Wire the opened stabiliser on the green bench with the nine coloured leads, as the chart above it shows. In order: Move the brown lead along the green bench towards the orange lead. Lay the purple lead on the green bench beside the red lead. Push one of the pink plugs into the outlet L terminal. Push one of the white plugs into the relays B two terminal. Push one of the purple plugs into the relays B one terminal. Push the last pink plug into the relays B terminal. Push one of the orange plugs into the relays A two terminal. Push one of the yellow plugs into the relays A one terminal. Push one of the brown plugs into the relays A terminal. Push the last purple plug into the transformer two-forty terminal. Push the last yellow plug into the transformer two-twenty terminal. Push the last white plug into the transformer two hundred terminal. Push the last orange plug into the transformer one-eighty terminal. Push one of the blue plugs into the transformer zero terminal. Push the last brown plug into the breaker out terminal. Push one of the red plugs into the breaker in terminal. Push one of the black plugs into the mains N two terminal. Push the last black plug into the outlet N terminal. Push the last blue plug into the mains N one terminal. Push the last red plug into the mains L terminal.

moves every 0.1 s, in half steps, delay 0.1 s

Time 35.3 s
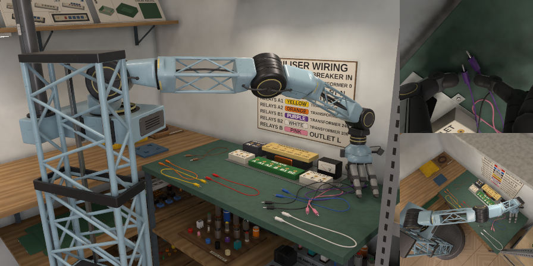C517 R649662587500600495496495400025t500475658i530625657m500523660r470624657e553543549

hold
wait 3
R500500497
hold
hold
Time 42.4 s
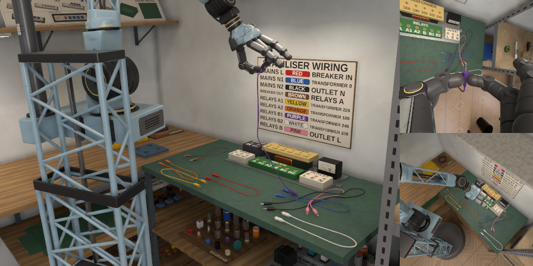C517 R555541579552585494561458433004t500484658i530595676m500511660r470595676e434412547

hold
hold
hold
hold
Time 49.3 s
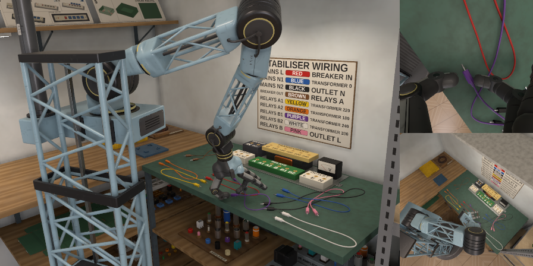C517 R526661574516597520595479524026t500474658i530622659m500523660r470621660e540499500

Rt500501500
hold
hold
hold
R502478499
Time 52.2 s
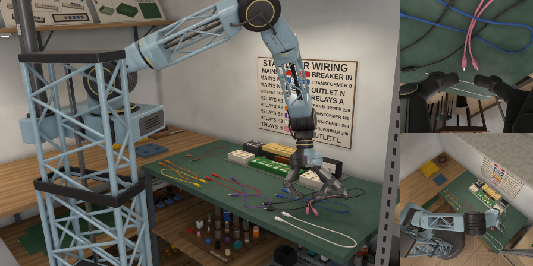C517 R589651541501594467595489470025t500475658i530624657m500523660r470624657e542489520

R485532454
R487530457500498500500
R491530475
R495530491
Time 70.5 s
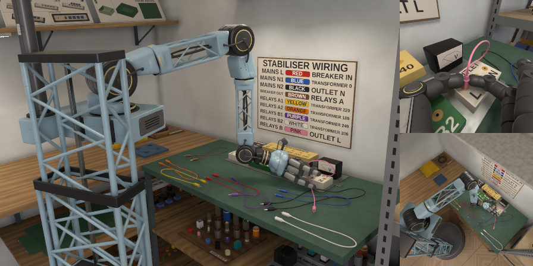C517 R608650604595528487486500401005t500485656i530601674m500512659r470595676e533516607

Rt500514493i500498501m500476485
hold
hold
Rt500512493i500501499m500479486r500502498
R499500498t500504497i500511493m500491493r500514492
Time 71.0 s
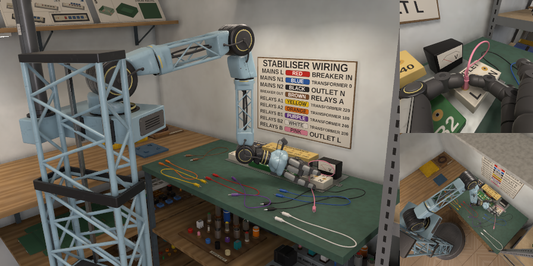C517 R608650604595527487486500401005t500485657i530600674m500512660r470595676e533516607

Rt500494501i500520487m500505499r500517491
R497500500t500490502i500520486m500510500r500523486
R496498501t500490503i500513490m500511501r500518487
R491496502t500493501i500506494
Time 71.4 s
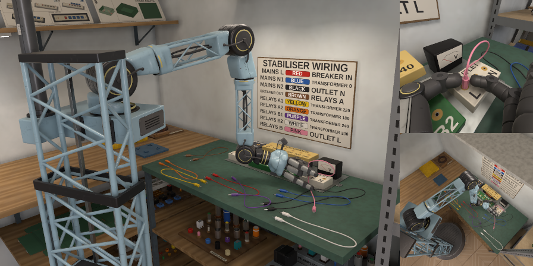C517 R608650604595527487486500401017t500478658i530620661m500519659r470616664e533516607

R479490506t500497500i500505496m500503501r500506495
R466484511t500500499r500505496
R457478523r500503497
R450472533i500504496
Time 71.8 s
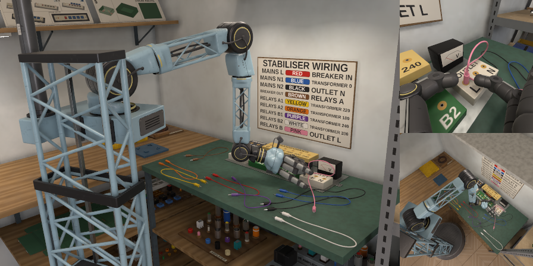C517 R603648605595528487487500401026t500474658i530622660m500524660r470624657e531514608

R443466544r500501499
R439464545501500502500r500503497
R447462516503504510500i500504496
R460464478507508522500
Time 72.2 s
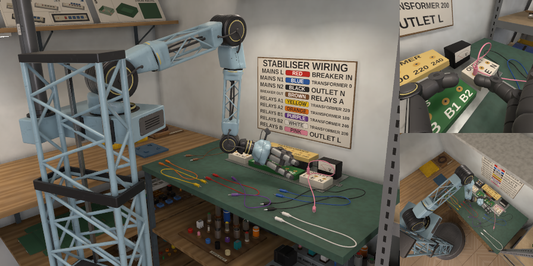C517 R590641613595529487487501401026t500475658i530621660m500524660r470622659e526507613

R474470449518514537500
R478482436528516544500r500504496e510388399
R480490432534516544500e507398394
R481494429536514540500e504410394
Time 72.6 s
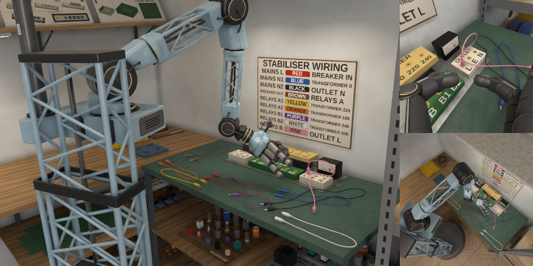C517 R584636603583553485476510403026t500475658i530621660m500524660r470622659e527487600

R480496422540512540500e498416396
R481500409542510541500e494424396
R479504400537510545500e491432396
R477506394528510549500e493444389
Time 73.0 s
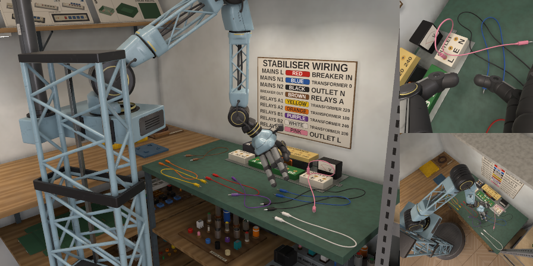C517 R580636587564577497463527411026t500475658i530621660m500524660r470622659e527470580

R478508399519508551500e496456392
R483508405511508550500
R486508420504508548500
R489508430503508546500
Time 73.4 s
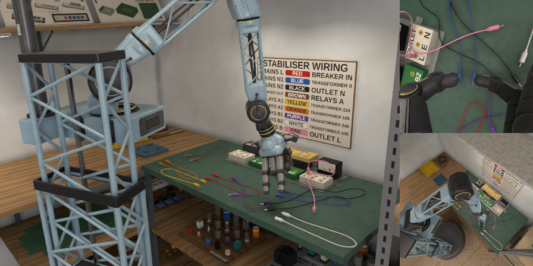C517 R576639568536593503449522417026t500475658i530621660m500524660r470622659e526462560

R492510438501510544500
R494510439501510544500
R492514440503512546500
R491516436504516548500
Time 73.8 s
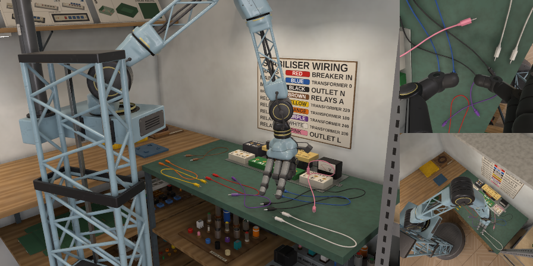C517 R573641555506600503439506421026t500475658i530621660m500524660r470622659e528463553

R492520428509518548500e543556442
R490526422516520543500
R488534426514516532500
R489540440511510517500
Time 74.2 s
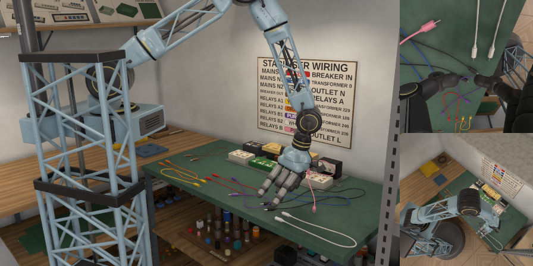C517 R570645541476596511430490430026t500475658i530621660m500524660r470622659e536473543

R493532468505504506500
R496516485
R499502496500500500500
R500500500
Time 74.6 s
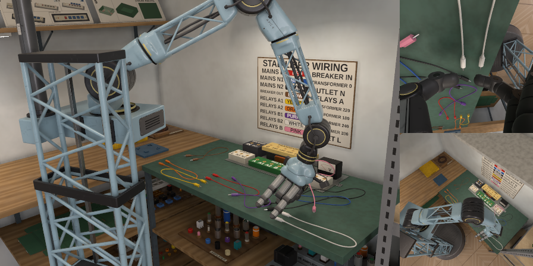C517 R569651535471595515428489431026t500475658i530621660m500524660r470622659e540481534

hold
R502518499500498500500
R503544498500492500500
R502554499500492500500
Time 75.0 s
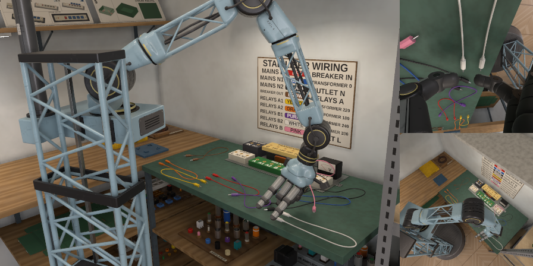C517 R569653534471595515429489430026t500475658i530621660m500524660r470622659e541482534

R502542499
R500526500
R497516500
R500510500
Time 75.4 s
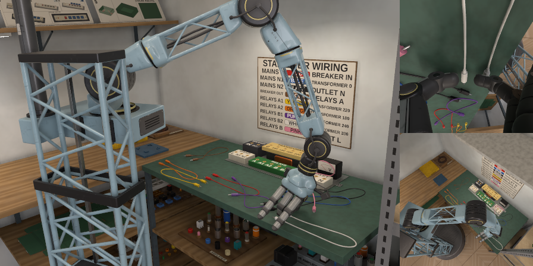C517 R570662534470594514431489428026t500475658i530621660m500524660r470622659e544490534

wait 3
R500500500
R500502500
hold
hold
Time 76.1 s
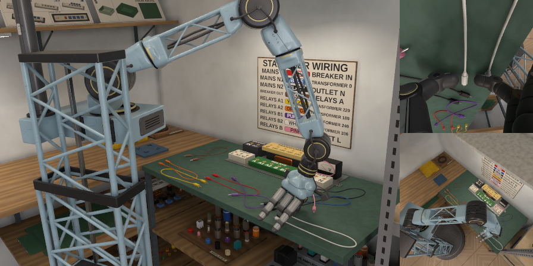C517 R570662534471595514431489428026t500475658i530621660m500524660r470622659e545491534

Rt500501501i500503497m500498500r500503497
Rt500504501m500495500
Rm500495500
Rt500504500m500495500r500503497
Rt500504500m500495500
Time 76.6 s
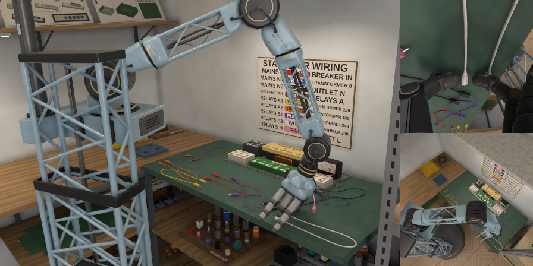C517 R570662534471595514431489428018t500478658i530620661m500519660r470621660e545491534

Rm500495500
Rt500503500m500495500
Rt500504500m500495500
Rt500504500m500495500
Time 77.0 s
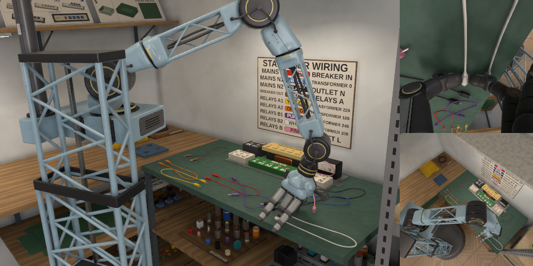C517 R570662534471595514431489428009t500481658i530620661m500514660r470621661e545491534

Rt500504500m500494500
Rt500502498m500495497
Ri500502498m500495496r500502498
Ri500501499r500501499
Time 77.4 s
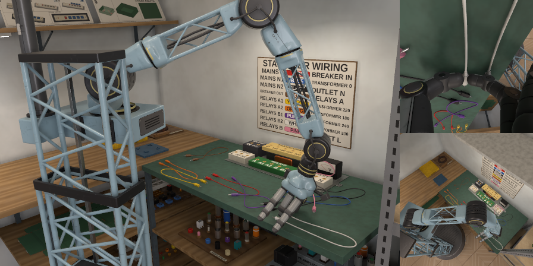C517 R570662534471595514431489428005t500483658i530620661m500511661r470621661e545491534

R498494501r500501499
R498486501i500501499r500501499e494488495
R500470500t500504498i500500499m500494497r500499500e489476496
R500458500t500505498i500499501r500498501e486466501
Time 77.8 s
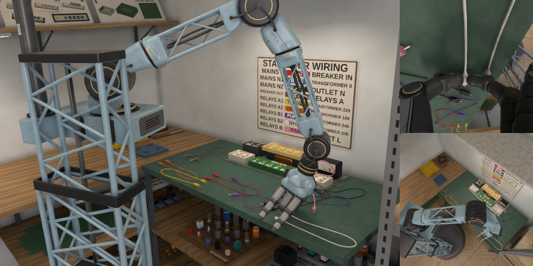C517 R570660534471595514431489428005t500483658i530618663m500510659r470618663e544490534

R500448500i500498501m500493497r500498501e482460503
R500450500t500506497i500499501m500492496r500499500
R500468500t500506497i500498502m500490495r500501499
R498488501t500507497i500494504r500502499
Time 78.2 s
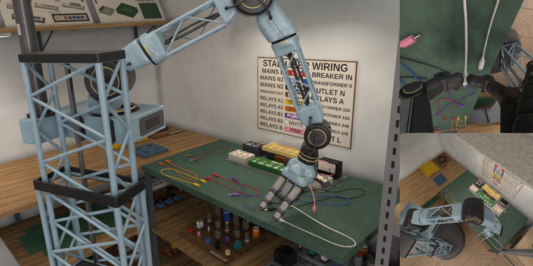C517 R570650534471595514431489428004t500483658i530615665m500511660r470609670e540482534

Rt500507496i500496503m500489494r500502498
Rt500508496i500495503m500488494r500501499
R501494502i500495503r500499501
R505468516500494500500i500497502r500494504
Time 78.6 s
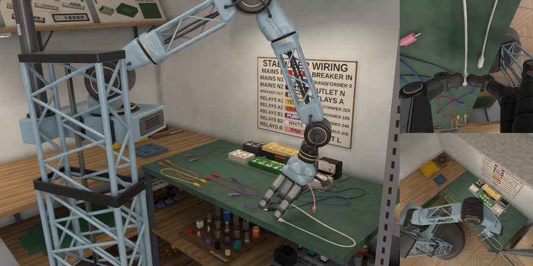C517 R570650534471595514431489428004t500483658i530609670m500510660r470609669e540481534

R509442538500488500500i500495503m500488493r500494503
R516430571495472494500t500509495m500487492r500498501
R522434594492458486500i500497501r500498501e463442586
R522450597491458472500t500511494i500498501m500484491r500496502
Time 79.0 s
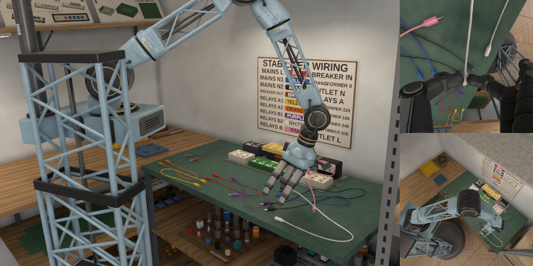C517 R572638544472596508442490419004t500483658i530603673m500510661r470605672e536473542

R516464583494466456500t500511493i500497501m500483489r500496502
R509474571501474449500t500513493i500496502m500481489
R510480565507478447500t500513492i500498501m500481488r500498501
R511486560513482447500i500498500m500480488r500499500
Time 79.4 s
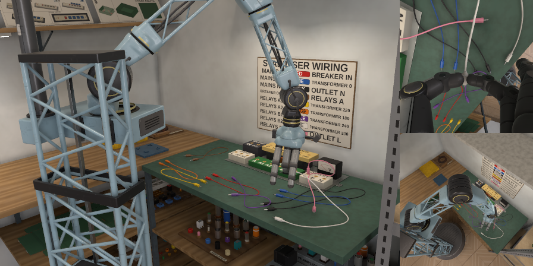C517 R576631562501600503461503408004t500484659i530600674m500510661r470601674e525460555

R511490557514486449500t500514491i500500499m500479486
R512490561514488449500
R514492567511488449500i500501500m500478485
R516496571505490448500t500515490m500477485r500499500e517522532
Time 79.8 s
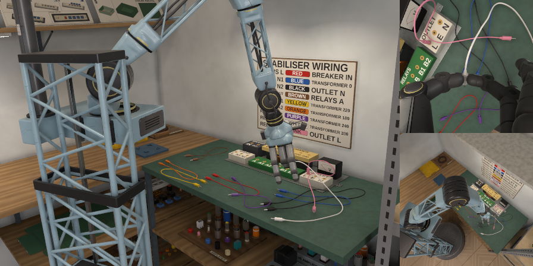C517 R579629575535593513476523406004t500484659i530599674m500510661r470600674e522455549

R517500575498492448500e519534581
R518502579488494449500t500516489i500498501m500476483r500498501e520546605
R519506574479498450500e523560609
R518510567472502451500t500517488i500497501m500475482r500498501e529578604
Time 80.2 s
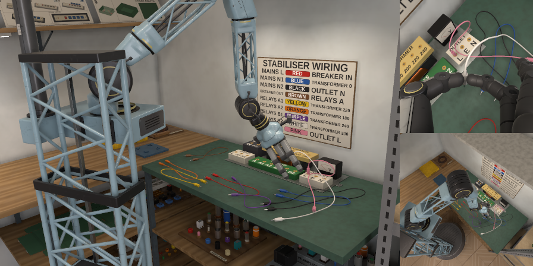C517 R584628591564575514491525404003t500484659i530599674m500510661r470598674e525461562

R519516564467506450500e538598592
R519520561467508450500i500497501r500498501e536616599
R518526557471506449500
R521536557478504451500
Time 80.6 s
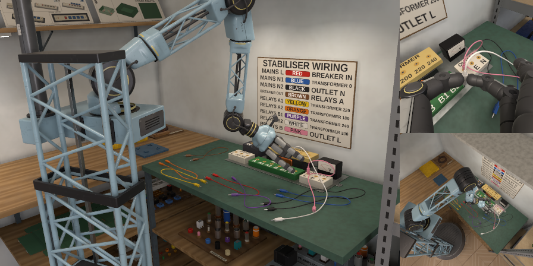C517 R588630604586551498494507400003t500484659i530596676m500510661r470596675e531478581

R525552559486502458500
R528562546494502469500
R524564527498502484500
R516548511
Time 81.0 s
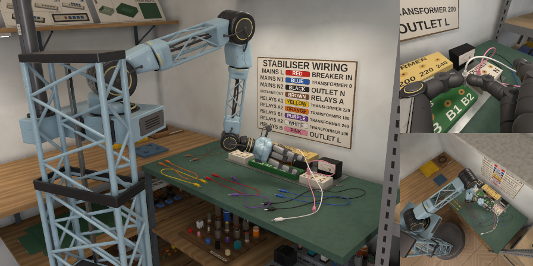C517 R594640615596528494494500400004t500484659i530595676m500510661r470596676e533504601

R507524500
hold
Rt500514490i500498501m500479486r500497501
Rt500511493i500495502m500484490r500495502
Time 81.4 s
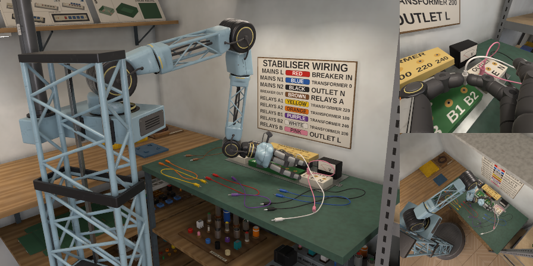C517 R595645615596527493493500400004t500484659i530595676m500510661r470596676e534512603

Rt500509494i500497502m500487492r500496502
R500500500i500499501r500499500
R500504500500500497500i500502500r500501499
R501508502501500494500
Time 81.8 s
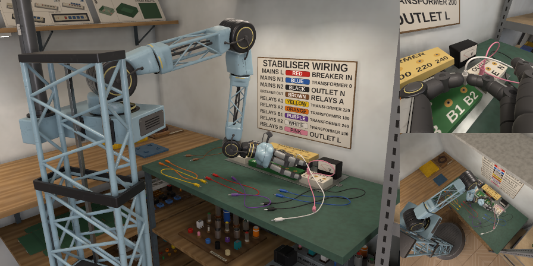C517 R595645615596526493493500400004t500484659i530593677m500510661r470592677e534512604

R500512500501500494500
R500512500i500501499r500502500
R500514500
R501516502
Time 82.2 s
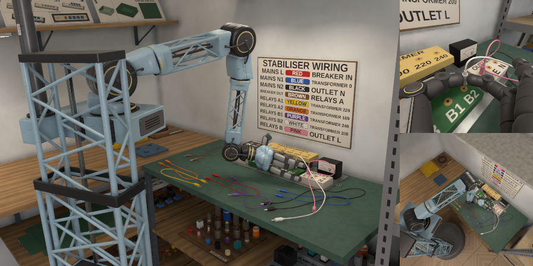C517 R595647615597524493493500400004t500484659i530594677m500510661r470594676e534516605

R498516501
R499516498t500510494m500486492
Rt500511493m500484490
R500508500t500513492m500481488
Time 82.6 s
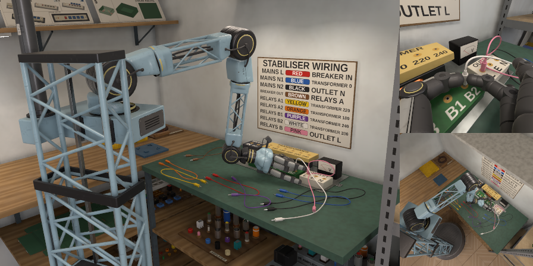C517 R595650615597523494493501400004t500484659i530595676m500510661r470594677e534519605

Rt500514491m500479486
Rt500516490m500477484
Rt500517488m500475482
hold
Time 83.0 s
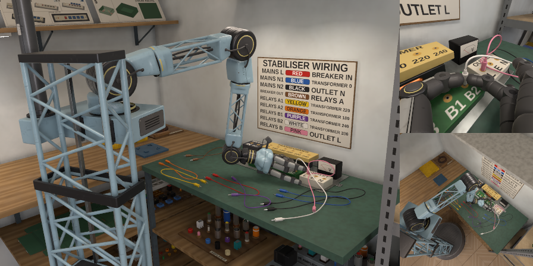C517 R595650615597524493493501400003t500484659i530595676m500510661r470594677e534519605

Rt500513492m500480488
R500500500t500505497m500493496
Rt500499500m500501500
R503498500498500501500
R506496501498500504500t500498500
R510496500496500505500m500502500
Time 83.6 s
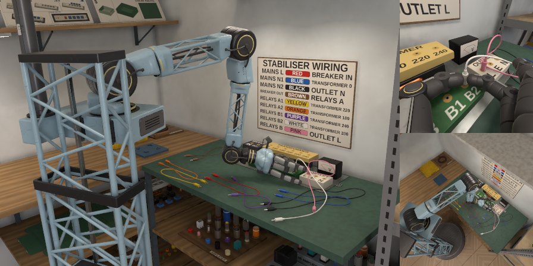C517 R595650615597524493493500400005t500483659i530595676m500511661r470594677e534519605

R513496497495500506500t500496500m500504500
R512498499t500493500i500510495m500509500r500510495
Ri500519489m500509499r500517491
R500500500t500497499i500520488m500505499r500517490
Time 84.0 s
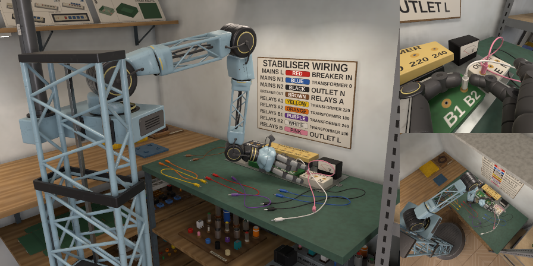C517 R598650615596527493493497400015t500478659i530599674m500517661r470599674e534516604

Rt500501499i500519487m500500499r500516489
Rt500505499i500514489m500498500r500516488
Rt500507500m500495500
Rt500505500m500495500
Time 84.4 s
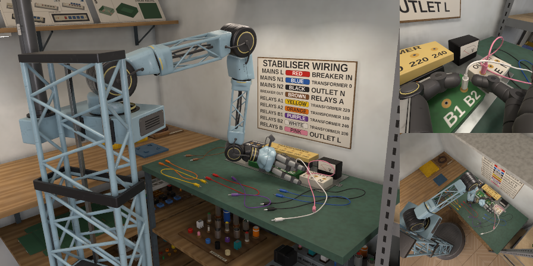C517 R597650615596527493493497400017t500479658i530622659m500519660r470621660e534516604

Rt500504500m500495500
Rt500498500m500495500
Rt500499500m500499500
Rt500504497i500498502m500492495r500498502
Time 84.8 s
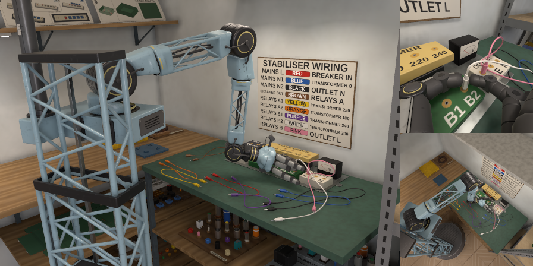C517 R597649615596527493493497400009t500481658i530624657m500514660r470625657e534516604

Rt500511493i500496504m500484489r500494505
Rt500515491i500493506m500478485r500491508
R500500500i500492506m500480487r500492507
Rt500514493i500492506m500479488r500492506
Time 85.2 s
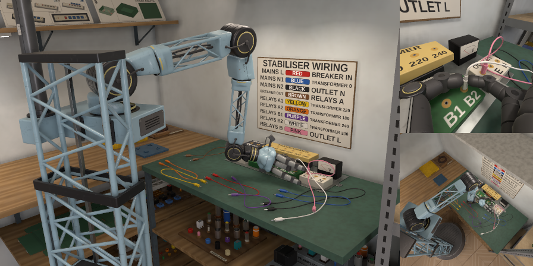C517 R598650615596527493493497400005t500483656i530619661m500512658r470618663e534516604

R500506500i500492506r500492506
R497512500i500492505m500479487r500494504
R497516500498500501500i500492505m500478487
R499520498i500492505
